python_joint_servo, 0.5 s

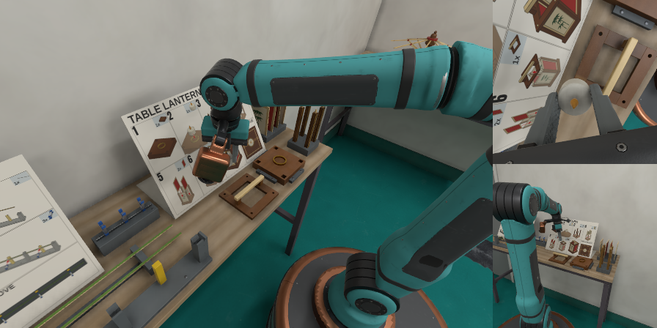R joints -27 -12 115 -9 73 -105, 505 191 925, 12 -11 -99, -72 -70 -1, 36. Base. Camera 82 524 1372, 54 -53 -66, -66 -75 6
arm.servo_j([-0.473, -0.203, 2.010, -0.155, 1.281, -1.828])
arm.gripper.move(0.036)
base.move(0.000, 0.000, 0.000)

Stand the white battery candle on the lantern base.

arm.servo_j([-0.189, -0.276, 2.141, -0.164, 1.230, -1.804])
arm.gripper.move(0.026)
